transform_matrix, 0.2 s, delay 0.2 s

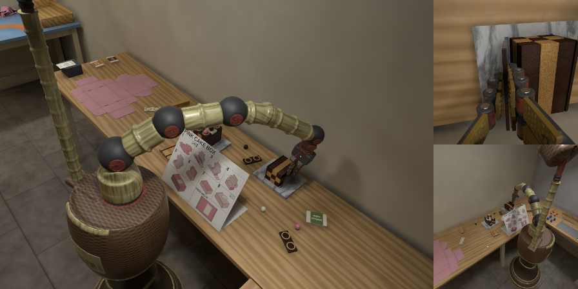R 657 -490 120, 9 17 -98, 24 95 18, 5. Base. Camera -511 -721 1222, 66 38 -65, 54 -84 7
matrix: -0.968 0.236 0.088 0.657 0.248 0.955 0.165 -0.490 -0.045 0.182 -0.982 0.120; gripper: 0.005
base: 0.000 0.000 0.000

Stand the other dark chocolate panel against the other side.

matrix: -0.968 0.236 0.089 0.658 0.248 0.954 0.167 -0.485 -0.045 0.183 -0.982 0.114; gripper: 0.000
